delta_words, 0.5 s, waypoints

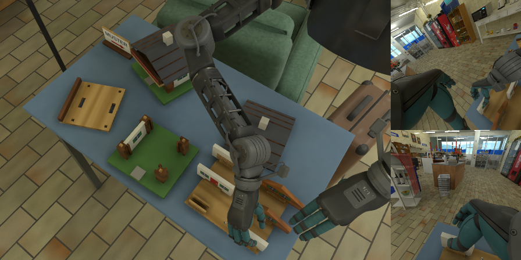R 159 860 195, 40 86 -30, -59 0 -81, 34, tips 15 22 125, 21 71 125, 4 71 125, -12 72 122. L 249 652 192, -8 100 2, 88 6 48, 96, tips 15 12 123, 21 -106 124, 4 -106 125, -13 -107 122. Base. Camera 960, 0 87 50, 100 -1 0

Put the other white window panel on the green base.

R right 1 down 26 tipaway 0 close 18t500510500i500490501m500491500r500491500 L right 0 B500500500
